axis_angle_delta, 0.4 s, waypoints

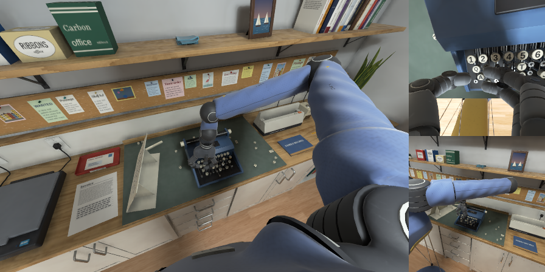R 561 -173 101, 2 13 -99, -17 -98 -13, 20, tips 0 -22 159, 15 20 160, -15 20 160. Base. Head -20 45. Camera 132 -35 801, 66 -24 -71, -34 -94 0

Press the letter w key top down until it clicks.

position: 0.0 0.2 -1.3; rotation: 0.99 0.12 -0.06 0.9; gripper: 2.0; thumb: 0.0 0.0 0.0; index: 0.0 0.0 0.0; middle: 0.0 0.0 0.0
base: 0.0 0.0 -0.1
head: 0.1 0.0
